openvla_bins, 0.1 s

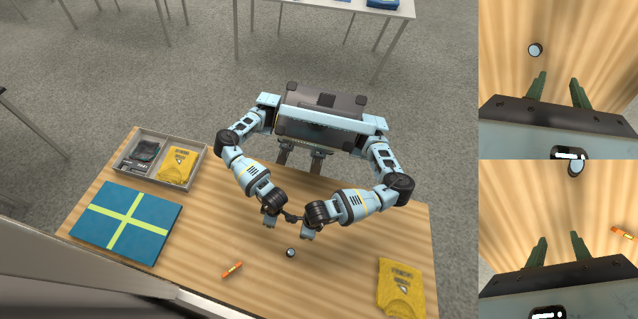R 134 255 1001, 5 55 84, -33 80 -50, 46. L 267 293 978, 1 53 85, 33 -80 50, 46. Base. Camera 1136, -2 -54 -84

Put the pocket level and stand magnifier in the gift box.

128 128 128 128 128 128 107 128 128 128 128 128 128 107 129 135 128
